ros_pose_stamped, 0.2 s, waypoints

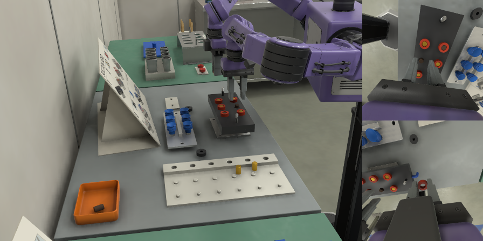R 443 -53 147, 0 0 -100, 21 -98 0, 25. L 375 115 121, 0 1 -100, 98 21 0, 28. Base. Camera 404 1249 595, 12 -89 -44, -99 -11 -5
right_pose: {position: {x: 0.4430, y: -0.0530, z: 0.1469}, orientation: {x: -0.994, y: -0.107, z: -0.002, w: 0.002}}
right_gripper: {position: 0.0250}
left_pose: {position: {x: 0.3754, y: 0.1154, z: 0.1206}, orientation: {x: -0.628, y: -0.778, z: -0.003, w: 0.004}}
left_gripper: {position: 0.0277}
base: {forward: 0.0000, left: 0.0000, turn_left: 0.000}

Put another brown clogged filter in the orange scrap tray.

right_pose: {position: {x: 0.4480, y: -0.0622, z: 0.1466}, orientation: {x: -0.994, y: -0.106, z: -0.003, w: -0.001}}
right_gripper: {position: 0.0192}
left_pose: {position: {x: 0.3733, y: 0.1080, z: 0.0940}, orientation: {x: -0.629, y: -0.778, z: 0.001, w: 0.001}}
